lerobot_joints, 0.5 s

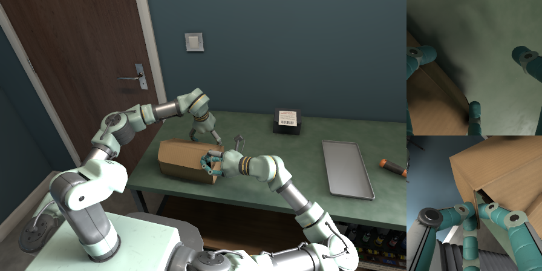R joints 53 54 -38 124 -88 54 -44, 453 -86 950, 24 94 -25, 7 -27 -96, 0, tips 0 -7 145, 4 7 146, -9 -2 145. L joints 105 1 -92 62 -125 101 27, 642 -44 908, 37 -3 -93, 93 -6 37, 99, tips 0 58 147, 50 -29 146, -50 -28 146. Torso joints 176. Base. Camera -180 -327 1580, 74 28 -61, 29 -95 -9
{"right_j1.pos": 53.1, "right_j2.pos": 53.6, "right_j3.pos": -37.6, "right_j4.pos": 123.7, "right_j5.pos": -87.8, "right_j6.pos": 53.8, "right_j7.pos": -43.5, "right_grip.pos": 0, "right_thumb_x.pos": 0.0, "right_thumb_y.pos": -6.7, "right_thumb_z.pos": 145.4, "right_index_x.pos": 4.1, "right_index_y.pos": 6.8, "right_index_z.pos": 146.2, "right_middle_x.pos": -8.5, "right_middle_y.pos": -2.1, "right_middle_z.pos": 145.0, "left_j1.pos": 105.2, "left_j2.pos": 1.0, "left_j3.pos": -92.0, "left_j4.pos": 62.2, "left_j5.pos": -125.5, "left_j6.pos": 100.6, "left_j7.pos": 26.8, "left_grip.pos": 70, "left_thumb_x.pos": 0.0, "left_thumb_y.pos": 57.5, "left_thumb_z.pos": 146.8, "left_index_x.pos": 50.2, "left_index_y.pos": -28.6, "left_index_z.pos": 146.5, "left_middle_x.pos": -49.6, "left_middle_y.pos": -27.8, "left_middle_z.pos": 146.3, "t1.pos": 175.6, "forward.pos": 0.0, "left.pos": 0.0, "turn_left.pos": 0.0}

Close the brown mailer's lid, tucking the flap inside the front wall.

{"right_j1.pos": 52.6, "right_j2.pos": 52.4, "right_j3.pos": -36.7, "right_j4.pos": 120.5, "right_j5.pos": -79.6, "right_j6.pos": 57.6, "right_j7.pos": -32.6, "right_grip.pos": 2, "right_thumb_x.pos": 0.0, "right_thumb_y.pos": -9.1, "right_thumb_z.pos": 145.5, "right_index_x.pos": 6.1, "right_index_y.pos": 8.3, "right_index_z.pos": 146.4, "right_middle_x.pos": -10.5, "right_middle_y.pos": -1.3, "right_middle_z.pos": 145.2, "left_j1.pos": 105.2, "left_j2.pos": 1.1, "left_j3.pos": -92.0, "left_j4.pos": 62.8, "left_j5.pos": -125.5, "left_j6.pos": 100.7, "left_j7.pos": 27.0, "left_grip.pos": 72, "left_thumb_x.pos": 0.0, "left_thumb_y.pos": 57.5, "left_thumb_z.pos": 146.6, "left_index_x.pos": 50.0, "left_index_y.pos": -32.0, "left_index_z.pos": 146.5, "left_middle_x.pos": -51.2, "left_middle_y.pos": -34.1, "left_middle_z.pos": 146.1, "t1.pos": 175.5, "forward.pos": -0.1, "left.pos": 0.2, "turn_left.pos": 0.0}
